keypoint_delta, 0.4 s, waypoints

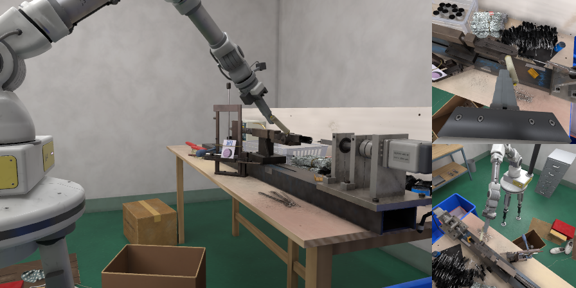R 178 36 1021, 55 75 36, 54 1 -84, 0. Camera 1023, 0 11 99, 100 1 0

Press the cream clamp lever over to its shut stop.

R496497497500502496500502496
